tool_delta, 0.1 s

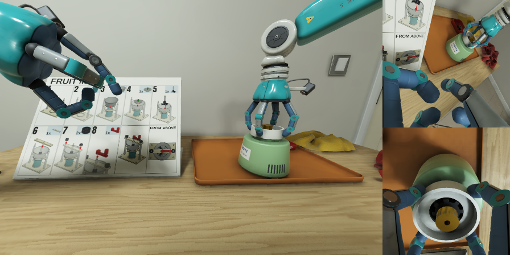R 209 88 343, 0 100 -1, -76 0 -64, 71, tips 0 -42 123, 42 0 123, 0 42 123, -42 0 123. L -126 -10 215, 73 47 50, 40 -88 26, 6, tips 0 0 123, 19 0 91, 0 -19 91, -19 0 91. Base. Camera 206, 0 24 97, 100 0 0

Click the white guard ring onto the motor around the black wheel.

R500500505501499500485t500517496i466500489m500467489r534500489 L500500500500500500499t500500500i500500500m500500501r500500500 B500500500
